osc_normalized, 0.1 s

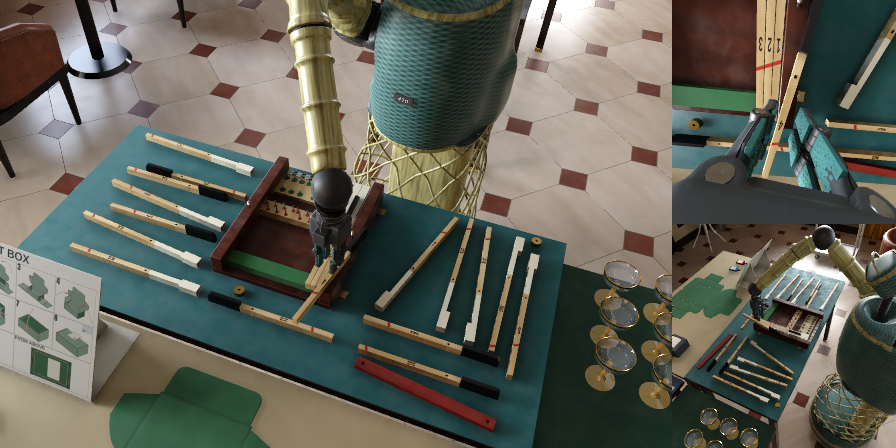R 753 88 939, -1 -1 -100, 3 100 -1, 26. Base. Camera 1557 547 2050, -60 -33 -73, -50 86 2

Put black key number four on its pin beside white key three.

[0.000, 0.001, -0.012, 0.000, 0.000, 0.000, 0.57, 0.000, 0.000, 0.000]
